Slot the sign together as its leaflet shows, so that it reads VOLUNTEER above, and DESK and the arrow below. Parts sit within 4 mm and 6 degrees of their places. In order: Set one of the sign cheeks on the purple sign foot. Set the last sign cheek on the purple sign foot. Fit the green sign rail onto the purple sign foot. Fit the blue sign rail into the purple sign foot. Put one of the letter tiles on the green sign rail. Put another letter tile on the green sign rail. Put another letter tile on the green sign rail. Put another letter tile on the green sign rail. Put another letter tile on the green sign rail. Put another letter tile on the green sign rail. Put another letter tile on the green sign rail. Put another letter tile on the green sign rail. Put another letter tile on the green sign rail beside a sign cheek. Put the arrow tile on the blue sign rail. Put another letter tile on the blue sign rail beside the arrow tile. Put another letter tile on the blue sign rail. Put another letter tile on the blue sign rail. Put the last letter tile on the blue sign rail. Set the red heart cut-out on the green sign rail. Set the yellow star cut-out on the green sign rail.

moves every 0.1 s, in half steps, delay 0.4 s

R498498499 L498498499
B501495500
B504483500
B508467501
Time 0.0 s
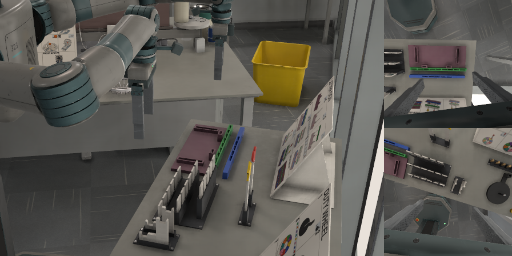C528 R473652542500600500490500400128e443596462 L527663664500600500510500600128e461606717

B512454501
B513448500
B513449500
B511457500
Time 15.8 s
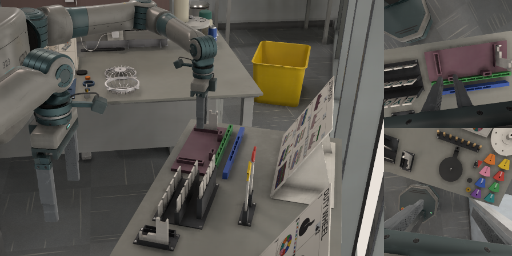C528 R439652460500600500490500400128e387606397 L512697627500600500526500597026e459622695

L459502349e564508388
L458502351
L460502352
L460502352
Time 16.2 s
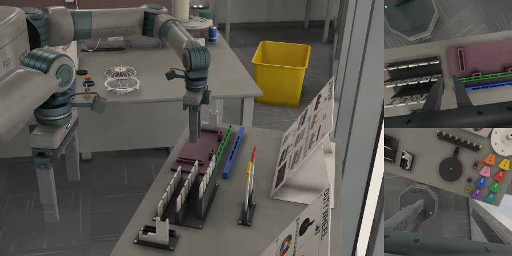C528 R439652460500600500490500400128e387606397 L506698603500600500526500597026e469623682

L460502352
L458502351
L460502352e530512357
L460502352e522508359
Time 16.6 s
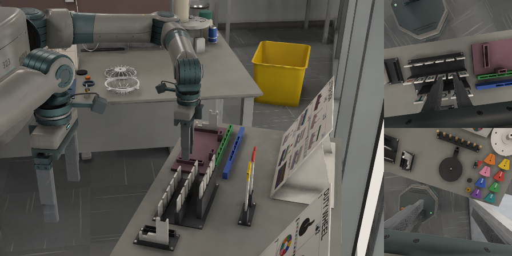C528 R439652460500600500490500400128e387606397 L500698579500600500526500597026e479625664

L460502352e515504355
L459502354
L459506354
L460516361
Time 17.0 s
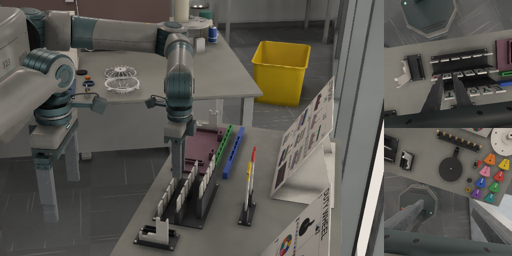C528 R439652460500600500490500400128e387606397 L494699555500600500526500597026e485627643

L468544387
L477570419
L487582457
L493576481
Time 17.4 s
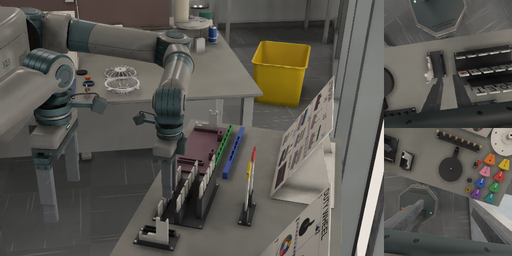C528 R439652460500600500490500400128e387606397 L488700532500600500526500597026e487628620

L497550497
hold
hold
hold
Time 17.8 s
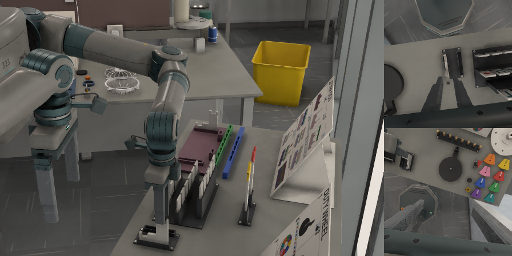C528 R439652460500600500490500400128e387606397 L485710519500600501526500597026e485634604

hold
hold
hold
hold
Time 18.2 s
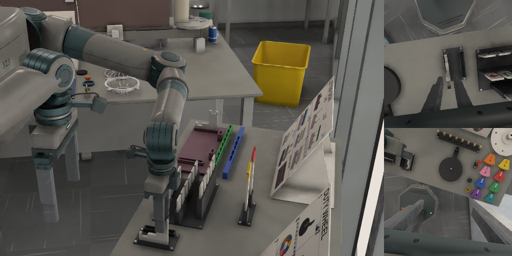C528 R439652460500600500490500400128e387606397 L484715518500600500526500597026e484638603

L498498504
hold
hold
L498498504500500500474
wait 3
L499488502e502486495
L499472502
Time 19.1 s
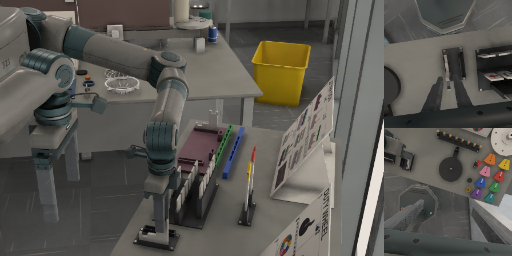C528 R439652460500600500490500400128e387606397 L484715519500600500526500597024e484639603

L499442502
L497408503
L502386519
L506384545
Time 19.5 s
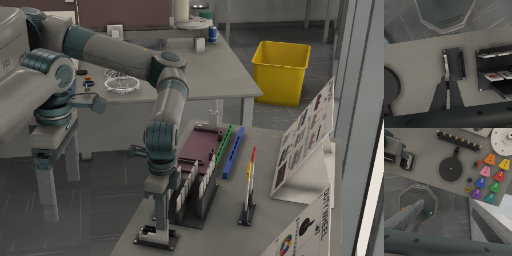C528 R439652460500600500490500400128e387606397 L484715519500600500526500597007e484638604

L516406580
L527440611
L530472632e508478622
L534488643
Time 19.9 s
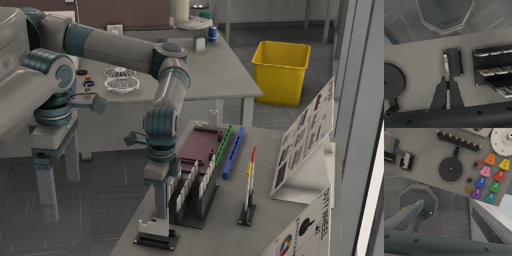C528 R439652460500600500490500400128e387606397 L485704519500600500526500597007e486631604

L532496646
L532498646
L532498646
L534498647
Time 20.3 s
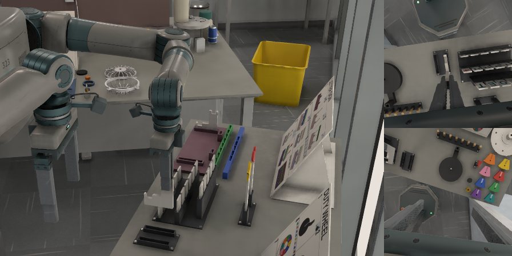C528 R439652460500600500490500400128e387606397 L488692533500600499526501597007e488625619

L533498649
L533498649e459490629
L532498648
L534498647
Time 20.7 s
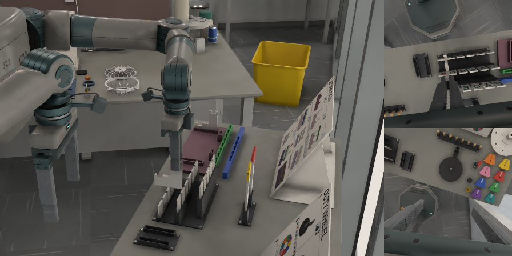C528 R439652460500600500490500400128e387606397 L494691556500600499526501597007e486624641

L534498647
L534498647
L534502647
L532508646e439492591
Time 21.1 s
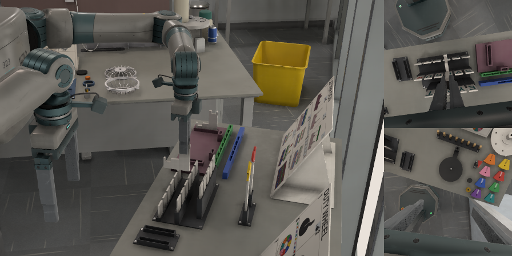C528 R439652460500600500490500400128e387606397 L499691579500600499526501597007e480623663

L527528629e444506575
L522558598e460516550
L512576560e475532526
L506578531
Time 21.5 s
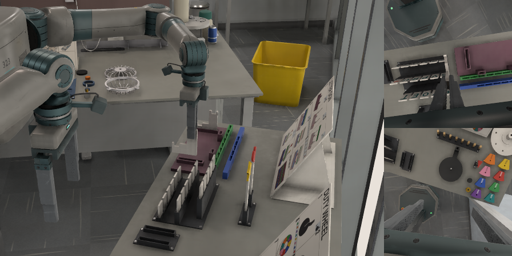C528 R439652460500600500490500400128e387606397 L505691602500600499526501597007e470622681

L501560513
L498534504
hold
hold
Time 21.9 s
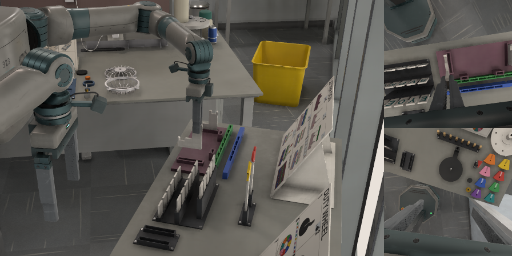C528 R439652461500600500490500400128e387606397 L509699619500600499526501597007e463624691

hold
hold
hold
hold
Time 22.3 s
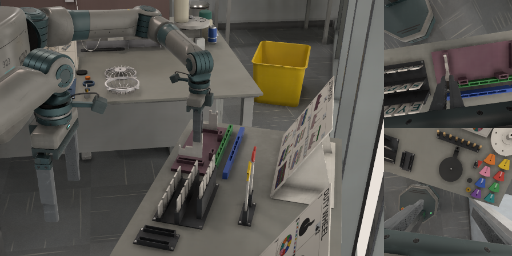C528 R439652460500600500490500400128e387606397 L509706621500600500526500597007e462627691

L498500499
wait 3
L498506499
L498516499
L498520499
L499520502
L499520502
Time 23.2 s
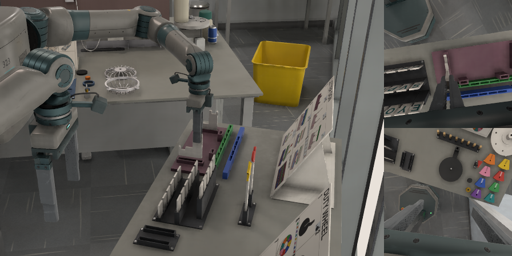C528 R439652460500600500490500400128e387606397 L509707621500600500526500597007e462628691

L499520502
L497518501
L497516501
hold
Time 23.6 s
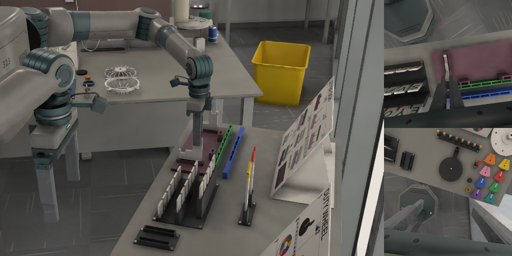C528 R439652460500600500490500400128e387606397 L509710621500600500526500597007e462629690

hold
hold
hold
L498500499500500500519
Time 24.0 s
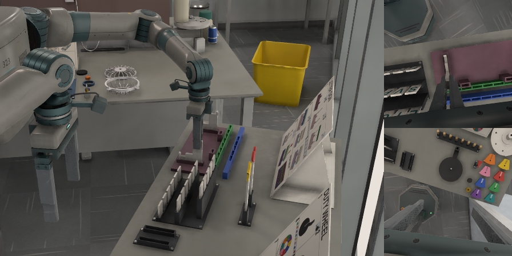C528 R439652460500600500490500400128e387606397 L509713621500600500526500597007e462631690

hold
hold
L499498502
L499488502
L499470502
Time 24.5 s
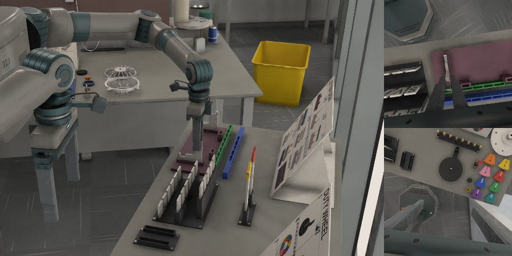C528 R439652460500600500490500400128e387606397 L509713621500600500526500597026e462631690

L500450504
L505432509
L510436516500508500504
L513452519500522500500
L512474521500536500500
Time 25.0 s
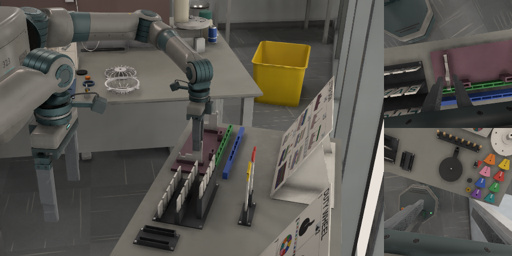C528 R439652460500600500490500400128e387606397 L509712621500600500526500597026e462631690

L517490521500544500500e502484501
L518498523500548500500e503488499
L519506526500550500500e499496502
L522510530500552500500e500500500
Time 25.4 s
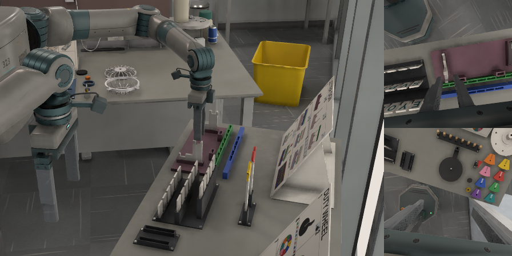C528 R439652460500600500490500400128e387606397 L511703622500600500529500596030e461626692

L524514530501552498500e500502500
L525516531501552498500e501506498
L524516530501550498500
L523516532500550500500
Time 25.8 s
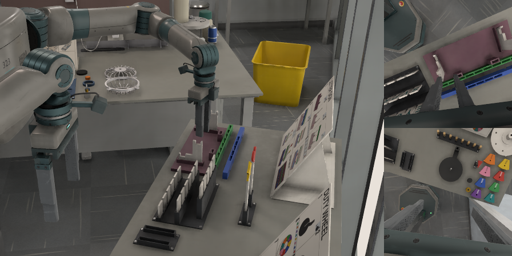C528 R439652460500600500490500400128e387606397 L514702626500600500552500585030e461624692

L523516532500550500500
L525518533500552500500
L525518531501552498500
L525518531501552498500
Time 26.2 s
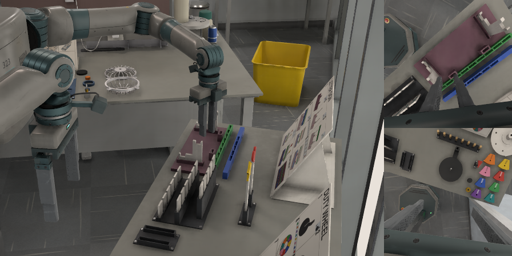C528 R439652460500600500490500400128e387606397 L518705630500600500574500567030e461625693

L524516530501550498500
L524516530500550500500
L524516530500550500500
L525516533500552500500e505502494
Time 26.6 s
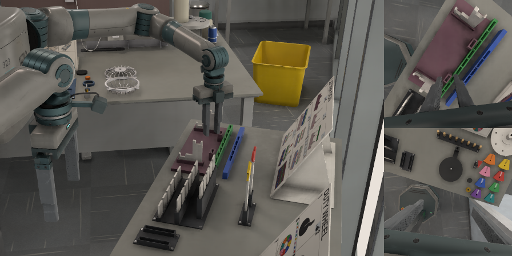C528 R439652460500600500490500400128e387606397 L522708635499600500590501544030e460626693

L525518533501552498500e505502494
L524518530501552498500e505502494
L524516530499550497500
L521520527500544500500
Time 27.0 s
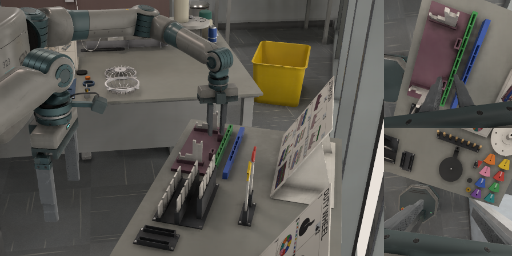C528 R439652460500600500490500400128e387606397 L526711640499600500598501517030e460627693

L515526520500532500500
L508528512500520500500
L504520506
hold
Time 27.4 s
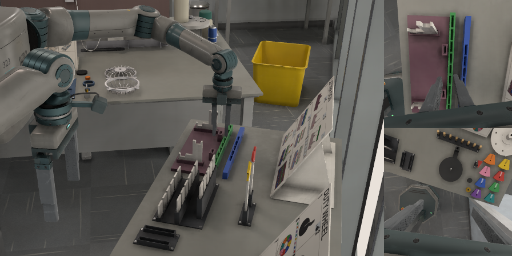C528 R439652460500600500490500400128e387606397 L530714645500600500599500489030e461628692

hold
hold
L497510501
L497524501
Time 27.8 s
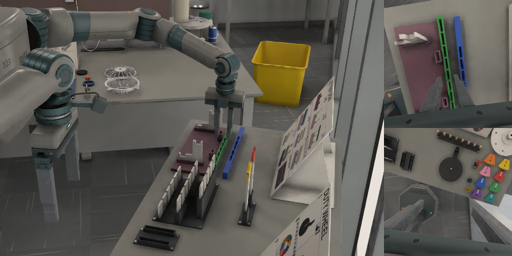C528 R439652460500600500490500400128e387606397 L532718648499600500597501474030e461630691

L496538500
L497544501
L497544501
L497540501
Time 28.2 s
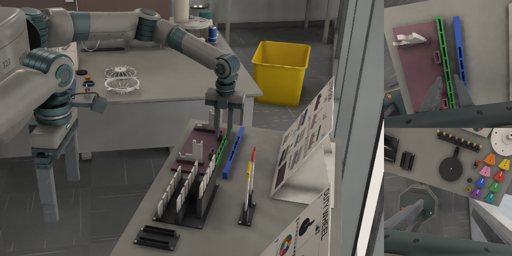C528 R439652460500600500490500400128e387606397 L532719648500600500597500474030e461630691

L498526499
L498514499
hold
hold
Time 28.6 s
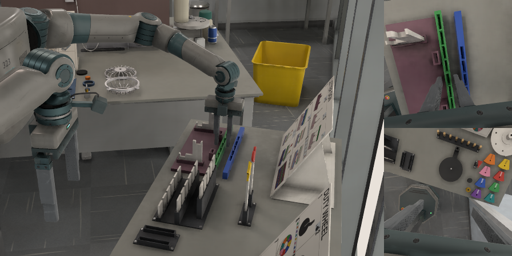C528 R439652460500600500490500400128e387606397 L532726648500600500597500474030e462633690

hold
L497498501501500498470
hold
hold
hold
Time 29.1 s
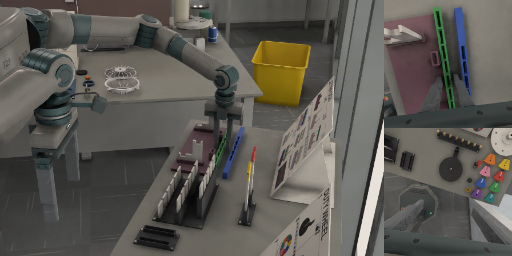C528 R439652460500600500490500400128e387606397 L532729648500600500597500474030e462635689

L499496502
L500482500
L500462500
L498426499e500462509
L496394500e498450514
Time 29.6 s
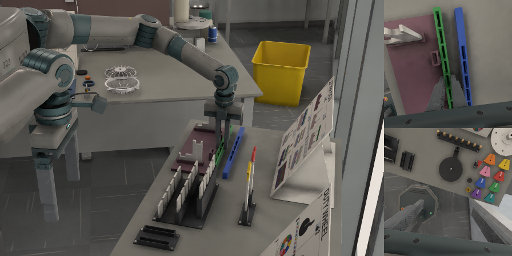C528 R439652460500600500490500400128e387606397 L532729648500600500597500474015e462635690

L488370501e493440521
L477360503e486438526
L455362506e475436537
L436376510
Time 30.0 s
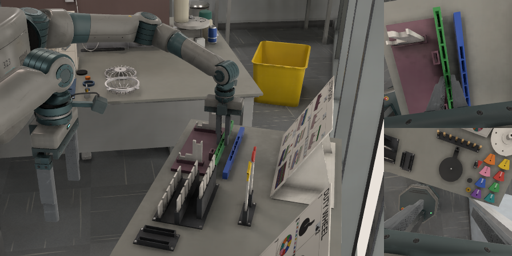C528 R439652461500600500490500400128e387606397 L532722648501600500597499474015e461633690

L427420511
L427468511
L448514507
L472538505
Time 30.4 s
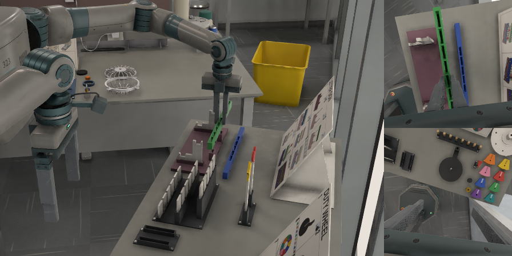C528 R439652460500600500490500400128e387606397 L528701648501600500597499474015e459623695

L488536501
hold
hold
hold
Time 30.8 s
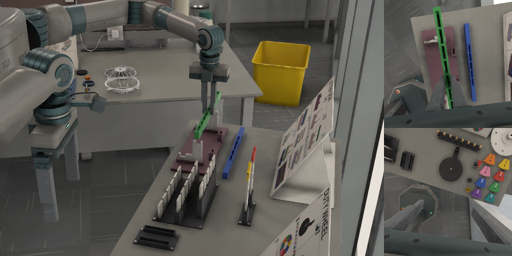C528 R439652461500600500490500400128e387606397 L518696650501600500597499474015e452619702

hold
hold
L498508499
L498518499497500501500
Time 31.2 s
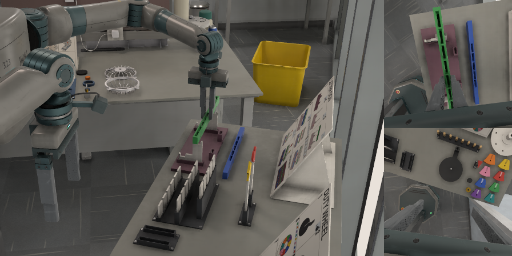C528 R439652461500600500490500400128e387606397 L518700650500600500597500474015e451621702

L498524499
L498522499
L498524499
L497526501
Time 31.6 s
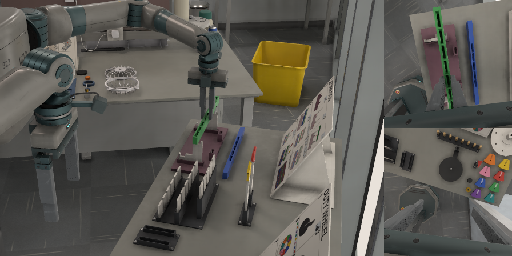C528 R439652461500600500490500400128e387606397 L517700650500600500597500474015e451621703

L497526501
L498522499
L498514499
hold
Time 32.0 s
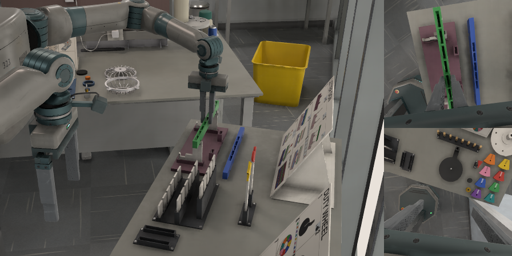C528 R439652461500600500490500400128e387606397 L517705649500600499597500474015e451623702

hold
hold
hold
L497502501500500500511
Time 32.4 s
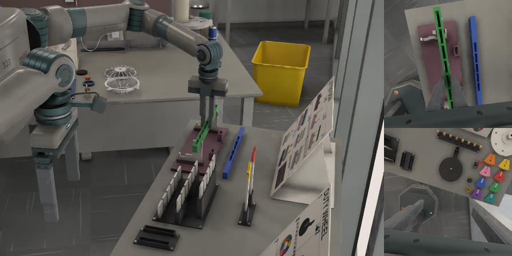C528 R439652461500600500490500400128e387606397 L518708649500600500597500474015e452625702

hold
hold
hold
L498490499
L498476499
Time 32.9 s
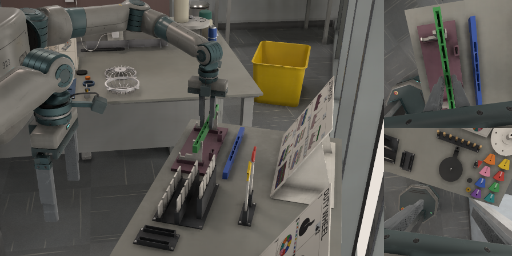C528 R439652460500600500490500400128e387606397 L517708649500600500597500474026e452625702

L503452499
L507424499e505468498
L525430494500500500504e521472483
L552468486e542486462
L577520480e557508442
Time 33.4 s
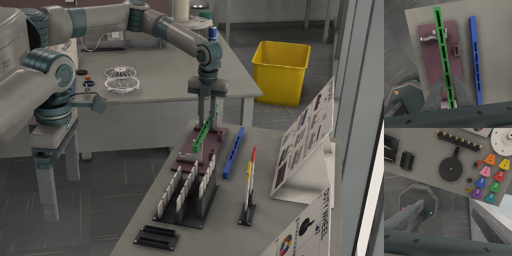C528 R439652461500600500490500400128e387606397 L517708649500600500597500474026e452625702

L590558475
L593576474
L590582475
L574578481
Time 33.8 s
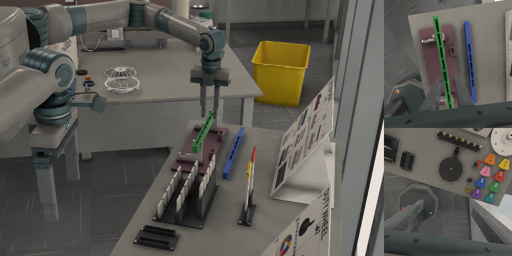C528 R439652461500600500490500400128e387606397 L521698649500600500597500474030e454621700

L552568486
L527550493
L512528497
hold
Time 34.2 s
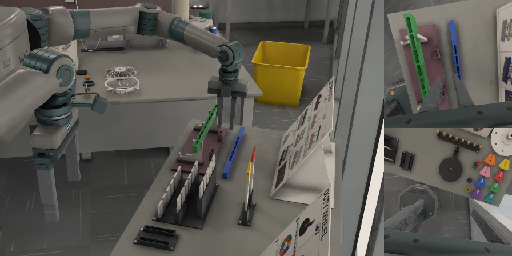C528 R439652460500600500490500400128e387606397 L535708645499600500597501474030e464626689

hold
hold
L498512499
L498524499
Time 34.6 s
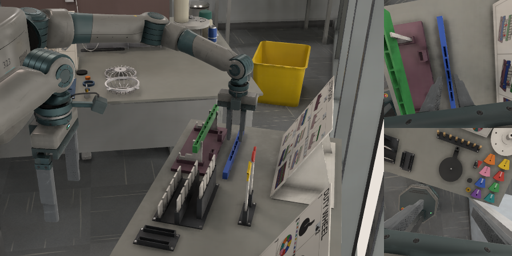C528 R439652460500600500490500400128e387606397 L542718643499600500597501474030e469631681

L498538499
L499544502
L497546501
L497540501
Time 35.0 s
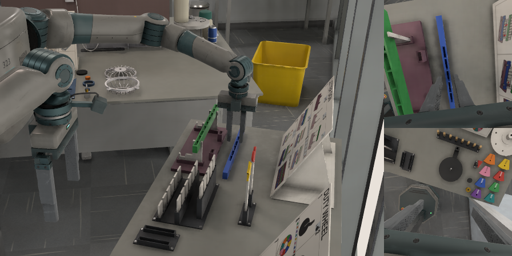C528 R439652460500600500490500400128e387606397 L542719643500600500597500474030e469631681

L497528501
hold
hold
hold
